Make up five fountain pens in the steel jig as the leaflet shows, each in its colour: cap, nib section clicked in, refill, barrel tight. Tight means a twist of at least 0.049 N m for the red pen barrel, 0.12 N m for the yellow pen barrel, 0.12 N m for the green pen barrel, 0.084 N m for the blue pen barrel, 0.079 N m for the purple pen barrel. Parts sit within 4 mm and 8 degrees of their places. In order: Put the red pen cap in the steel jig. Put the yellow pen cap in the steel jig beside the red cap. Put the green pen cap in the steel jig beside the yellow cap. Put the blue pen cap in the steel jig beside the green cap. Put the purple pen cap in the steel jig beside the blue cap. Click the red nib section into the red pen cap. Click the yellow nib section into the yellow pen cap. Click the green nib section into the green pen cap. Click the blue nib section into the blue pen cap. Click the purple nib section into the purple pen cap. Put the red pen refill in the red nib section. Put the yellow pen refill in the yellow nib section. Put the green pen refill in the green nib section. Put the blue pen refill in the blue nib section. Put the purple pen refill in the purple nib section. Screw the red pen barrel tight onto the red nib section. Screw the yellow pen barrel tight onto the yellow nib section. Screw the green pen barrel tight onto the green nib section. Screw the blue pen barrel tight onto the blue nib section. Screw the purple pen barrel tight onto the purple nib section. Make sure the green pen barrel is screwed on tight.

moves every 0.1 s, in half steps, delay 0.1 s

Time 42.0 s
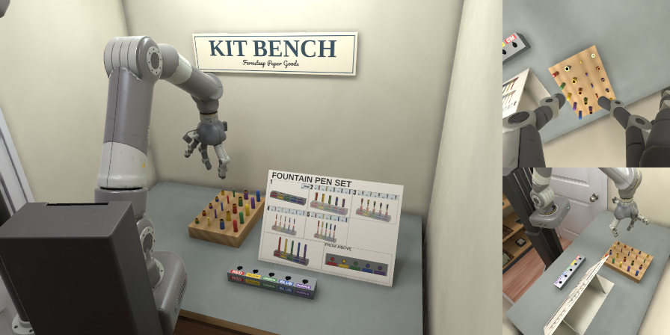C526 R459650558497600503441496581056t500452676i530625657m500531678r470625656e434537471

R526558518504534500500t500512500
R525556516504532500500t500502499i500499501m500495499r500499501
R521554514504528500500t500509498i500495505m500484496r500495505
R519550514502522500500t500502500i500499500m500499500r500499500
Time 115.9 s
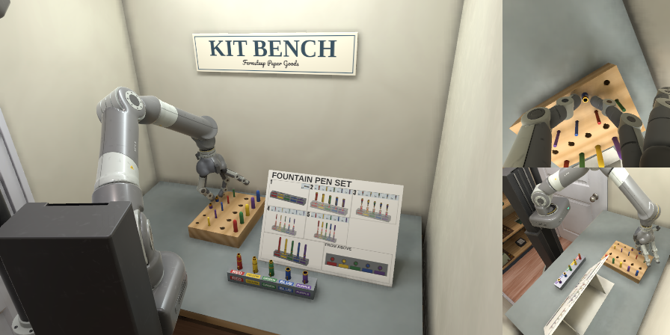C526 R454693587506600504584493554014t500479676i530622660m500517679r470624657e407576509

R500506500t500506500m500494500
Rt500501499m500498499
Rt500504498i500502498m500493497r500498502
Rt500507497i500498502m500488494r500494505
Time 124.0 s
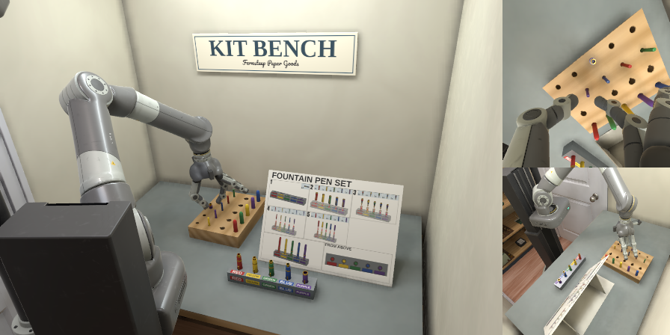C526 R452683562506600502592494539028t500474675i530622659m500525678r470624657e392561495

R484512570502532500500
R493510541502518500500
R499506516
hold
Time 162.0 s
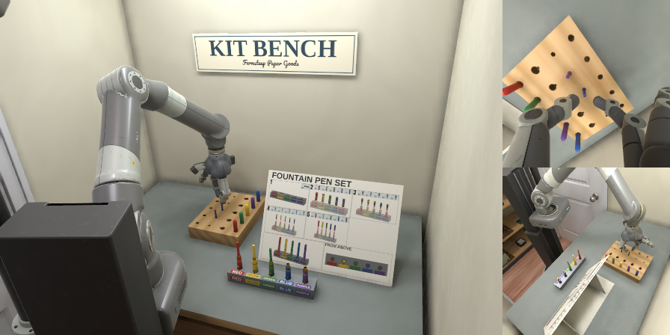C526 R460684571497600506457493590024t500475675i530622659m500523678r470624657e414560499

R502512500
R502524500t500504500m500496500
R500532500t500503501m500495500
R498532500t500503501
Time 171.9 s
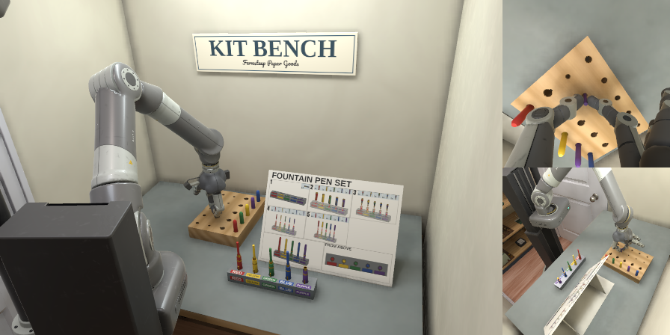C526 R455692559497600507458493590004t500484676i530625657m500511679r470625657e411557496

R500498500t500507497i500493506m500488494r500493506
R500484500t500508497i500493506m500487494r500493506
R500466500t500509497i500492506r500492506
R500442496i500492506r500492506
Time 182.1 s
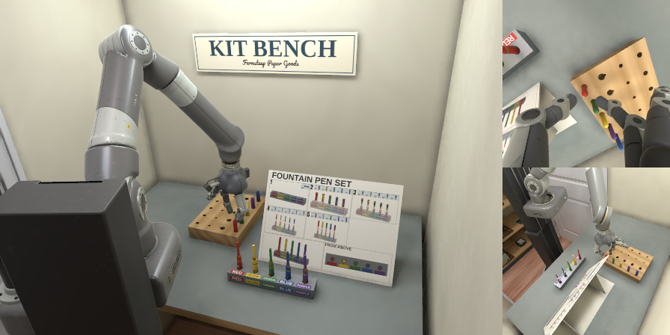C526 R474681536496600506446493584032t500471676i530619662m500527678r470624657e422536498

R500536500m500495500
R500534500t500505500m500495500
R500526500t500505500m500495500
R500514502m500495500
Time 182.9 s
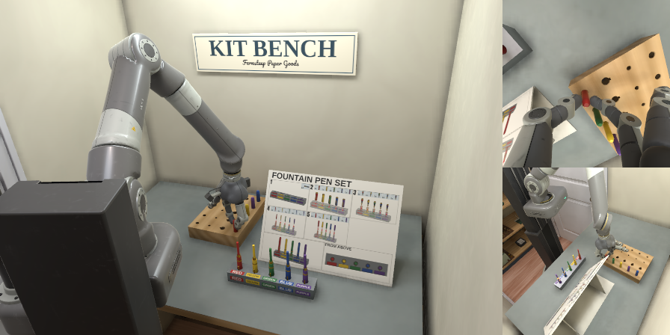C526 R474690536496600506446493584011t500481676i530619662m500516679r470624657e425541502

Rt500505497i500502498m500489495r500494505
Rt500508496i500498502m500485493r500493506
R500488500t500509496i500495504r500492506
R500472500t500510497i500494504r500492506e487486489
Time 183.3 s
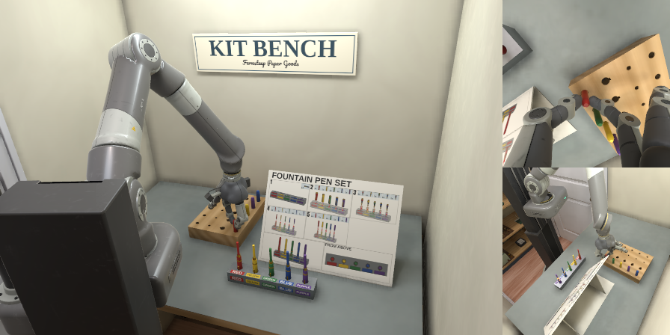C526 R474689536496600506446493584009t500481675i530616664m500514678r470619662e425541502

R500454498500496500500t500509497i500494504r500492506e482476479
R501440492500490500500i500494504r500492505e485462469
R503426470500472500500i500493504r500492505e498444450
R505420443498454500500i500493504r500492505
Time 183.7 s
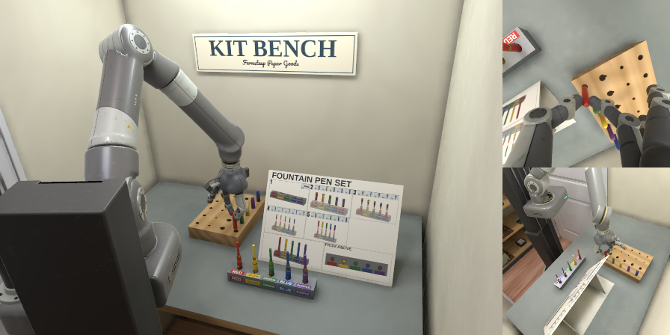C526 R474678535496600506441493580009t500482675i530609670m500514678r470608669e422536497

R509426415498440500500i500495503r500492505
R511440399498430500500i500495503r500493504
R513450391498428500500
R512456389498430502500e523450412
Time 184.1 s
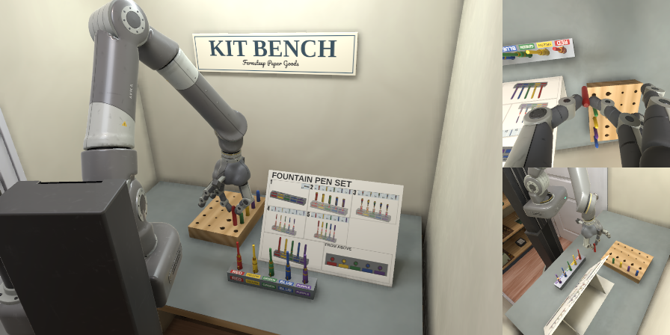C526 R476663515494600504410493544009t500482675i530601674m500514678r470600675e427520479

R509466399498442502500
R507474413498456500500r500498501
R507486439496472500500
R505498463496484500500
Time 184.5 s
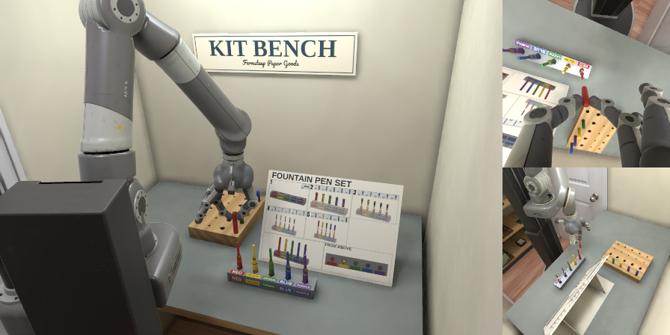C526 R477656495493600502400493505009t500482675i530600675m500514678r470598675e431510460

R501502486
R500502496
hold
hold
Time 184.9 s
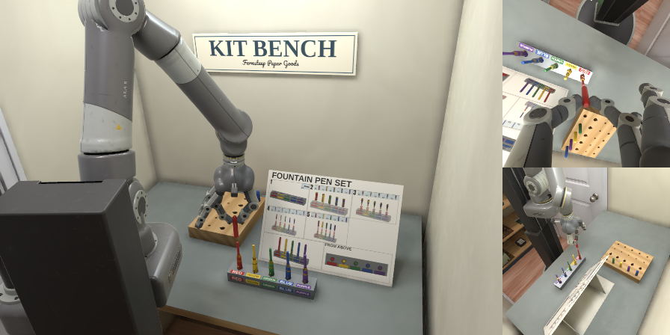C526 R478656492493600500400493501009t500482675i530600675m500514678r470597676e432509458

hold
hold
R500510500
R500522500502500498500
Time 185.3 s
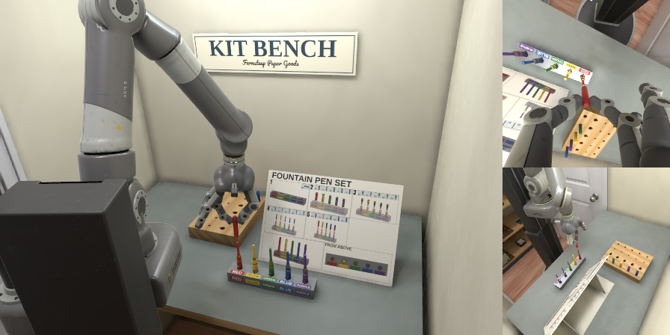C526 R478656492493600500400493501009t500482675i530600675m500514678r470597676e432509458

R500526500
R500526500e519508514
R500530500e527510514
R502536500e532512517
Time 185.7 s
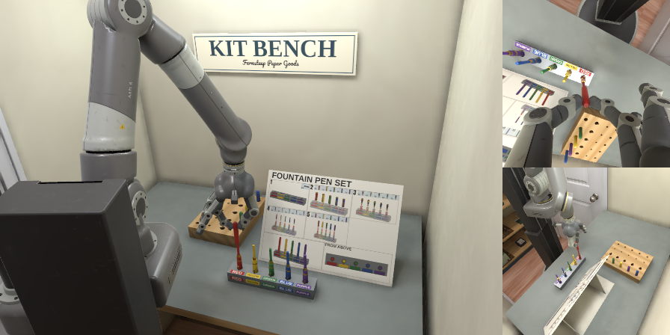C526 R478662492494600500400494501009t500482675i530600675m500514678r470597676e434511462

R500538500e534514517
R500536500e533514515
R500530500e529512512
R500522500e523510508
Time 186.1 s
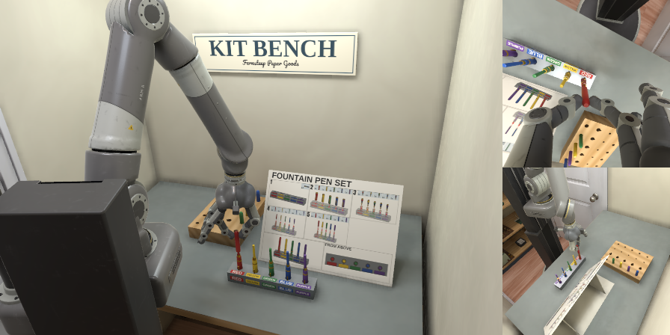C526 R478671492494600500400494501009t500482675i530600675m500514678r470597676e441514466

R500514500e518506502
R500510498500504500500e516504499
R500506498500524500500e513502493
R500502500500550500500
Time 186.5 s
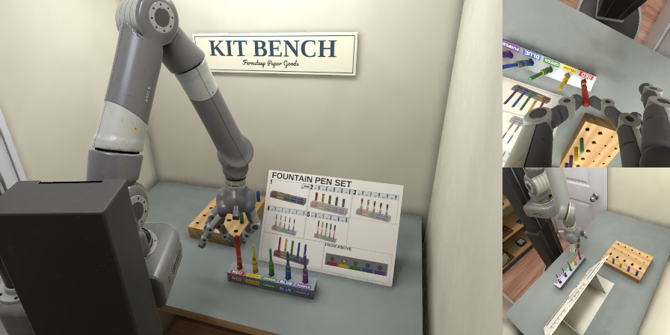C526 R478674492494600500400494505009t500482675i530600675m500514678r470597676e446516467

R500502500500578500500
R498502500500598500500
R498502500500606500500
R500502500500608500500
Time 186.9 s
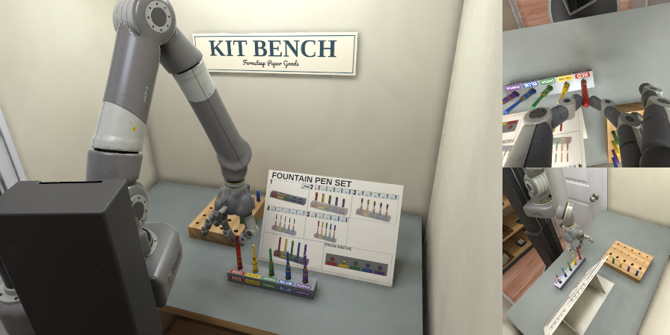C526 R478674492495600504422494563009t500482675i530600675m500514678r470597676e444516468

R500502500500608500500e468502521
R500502500500608500500
R500502500500606500500
R500502500500606500500e454510528
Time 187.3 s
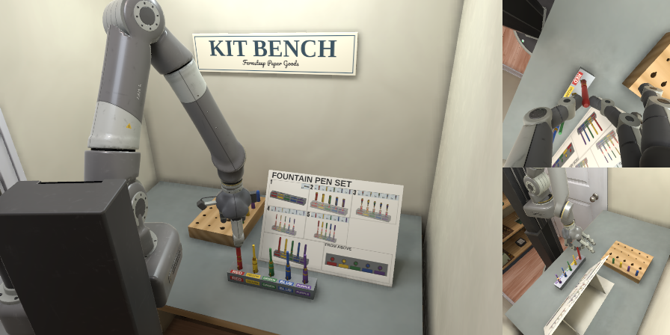C526 R478674492500600506494494600009t500482675i530600675m500514678r470597676e438516472

R498502500500606500500
R498502500500606498500
R500502500500608498500
R500502500500608500500e434532550
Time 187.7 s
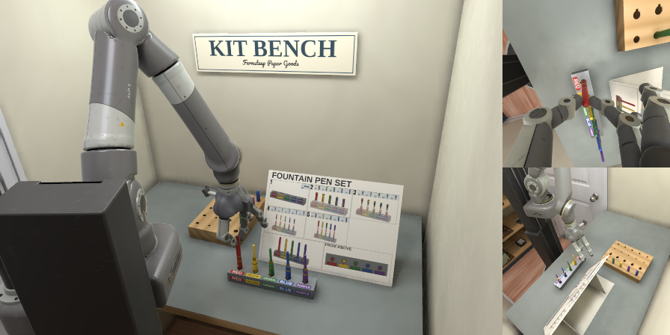C526 R478674492505600504569493572009t500482675i530600675m500514678r470597676e427519478

R500502502500608500500
R500502502500606500500
R500502500500606500500
R500502500500608500500e436558548
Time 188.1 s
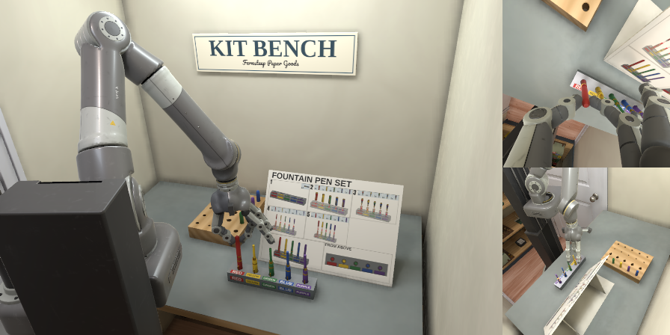C526 R478674491506600499600494498009t500482675i530600675m500514678r470597676e413527488

R500502502500606500500
R500502502500606500500
R500502500500608500500
R500502500500606500500
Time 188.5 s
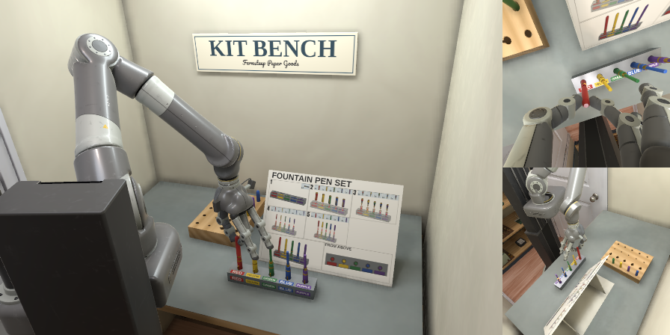C526 R478674491504600495573494432009t500482675i530600675m500514678r470597676e401540498

R500502502500606500500
R500502502500604500500e477562532
R500502500500586500500
R500502500500564500500
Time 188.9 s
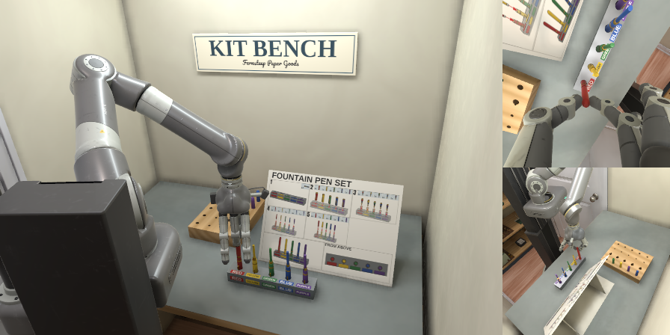C526 R478674492500600494501494400009t500482675i530600675m500514678r470597676e395553505

R500502500500534502500
R500500500500510502500
hold
hold
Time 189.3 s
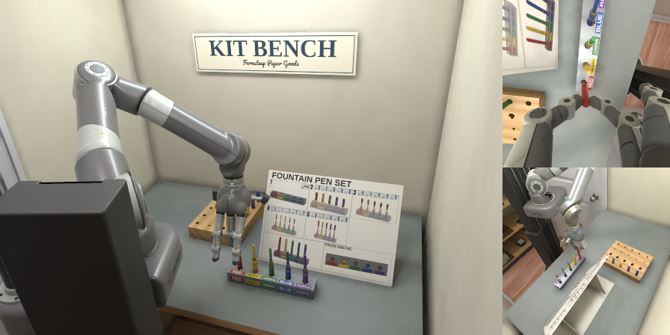C526 R478674492498600494471493405009t500482675i530600675m500514678r470597676e394557507

R500500500t500507497m500490496
Rt500502499m500497499
R500498500t500499500m500501500
R500496500500496500500t500498500m500502500
R500490500500476500500t500497500m500503500
R500486500500450500500t500496500m500503500
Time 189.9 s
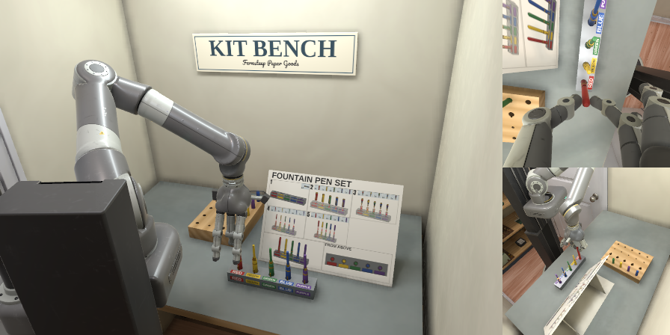C526 R478673492498600494475493403013t500480676i530600675m500517678r470597676e394557507

R500486500500422500500t500494500i500512493m500506500r500513492
R500492500500402500500t500496500i500515491r500517490
R500496500500394500500i500513492r500516490
R500498500500394500500i500507495r500515489e523442464
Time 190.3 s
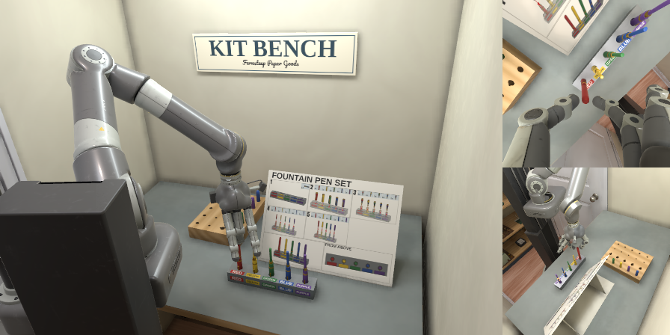C526 R478671492502600494537494408024t500475676i530612668m500522678r470610668e396546501

R498498500500394500500i500506495m500501500r500511491
R498500500500394500500i500508493r500508493
R500500500500394500500i500507493
R502500498500394500500i500506495r500502498
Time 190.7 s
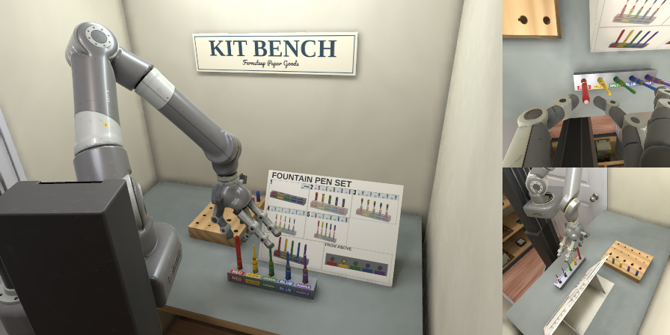C526 R478671492506600497593494465025t500475676i530620661m500523678r470623658e404533492

R500500498500394500500e558450453
R500498500500394500500
R500498500500394500500
R500500498500394500500
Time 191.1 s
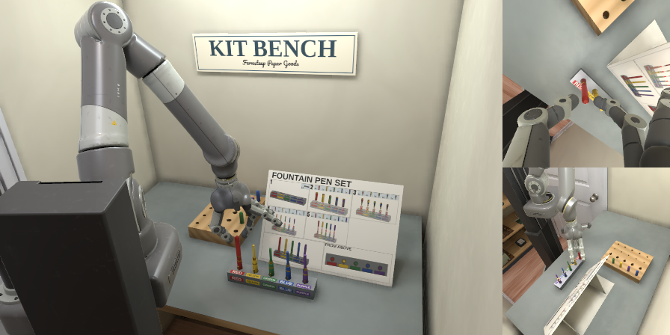C526 R478671492506600502589494545025t500475676i530625657m500523678r470624657e417522482

R500500498500394500500e557476461
R500498500500394500500
R500500500500394502500
R502500500500394502500
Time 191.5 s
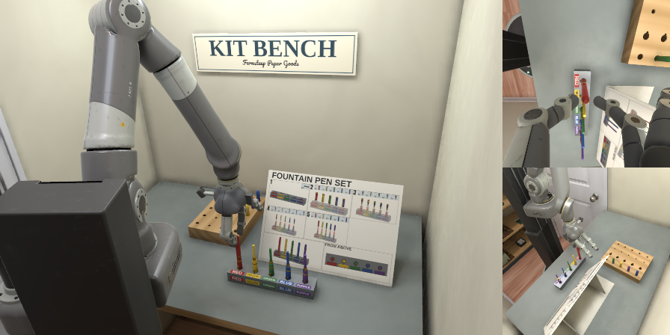C526 R478671492503600506527494596025t500475676i530625657m500523678r470624657e430516472

R502500500500394500500e536496479
R500500500500394500500
R500500500500394502500
R502500500500394502500
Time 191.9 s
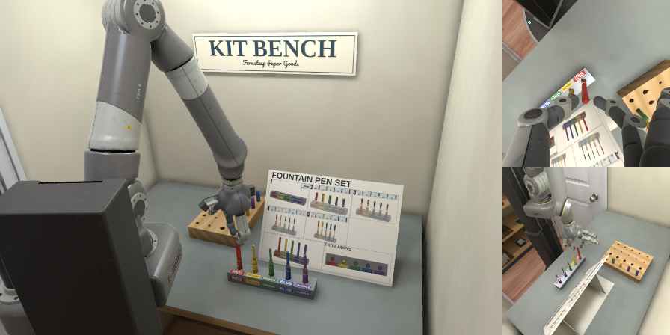C526 R478671492498600506457494590025t500475676i530625657m500523678r470624657e439514467

R502504500500396500500e524502494
R498508500500398500500
R498510502500416500500
R502510500500438500500
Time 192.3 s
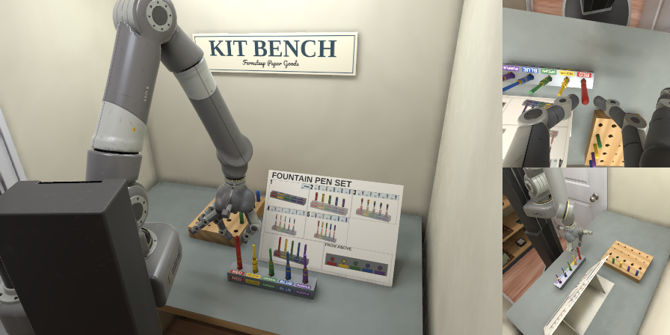C526 R478672492494600502403494522025t500475676i530625657m500523678r470624657e445515465

R500506500500466500500
hold
hold
hold
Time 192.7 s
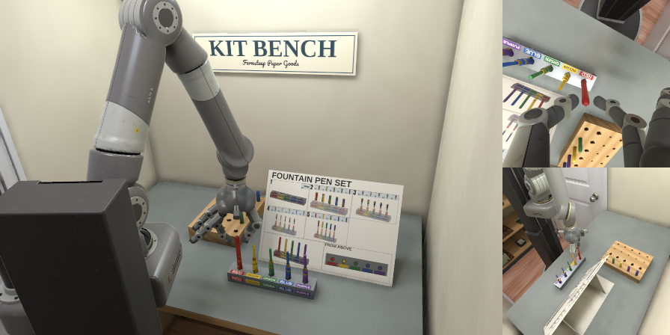C526 R478673492494600500400494500025t500475676i530625657m500523678r470624657e448516465

Rt500503500m500496500
R500502500t500504500m500495500e511502493
R500504500t500504500m500495500e511502493
Rt500504500m500495500e504500498
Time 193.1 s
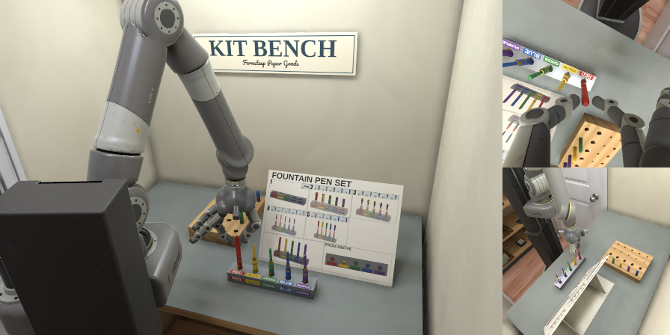C526 R478674492494600500400494501019t500477676i530625657m500520678r470624657e449516464

Rt500504500m500495500
R498500500500504500500t500504500m500495500
R500500498500526500500t500504500m500495500
R500502498500550500500t500502499m500495498r500499501
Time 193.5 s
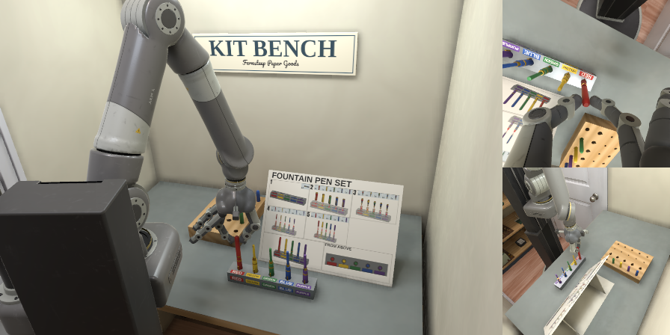C526 R478674492494600501400494505011t500481676i530625657m500516679r470624657e449516464

R500502500500578500500t500505498i500496503m500490495r500495504
R500502500500598500500t500508496i500492507m500485493r500493506
R500500500500604500500i500493506m500487494r500492506
R500500500500606500500t500509497i500492506m500486495r500492506
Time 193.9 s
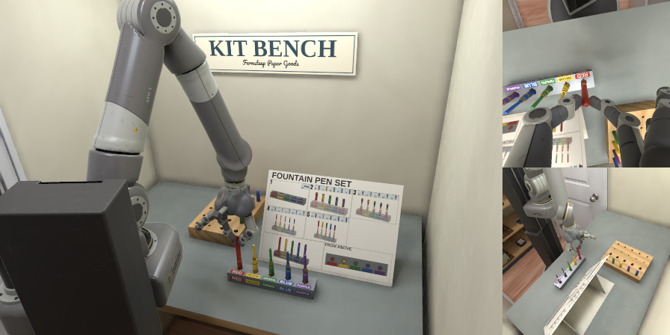C526 R478674492495600504423494563009t500481675i530620661m500514678r470619661e447516465

R500500500500606500500i500491506r500492506
R498500498500606500500i500492505r500492505
R498500500500606500500i500492505r500492505e460504524
R500500500500606500500i500492505m500486494r500492505
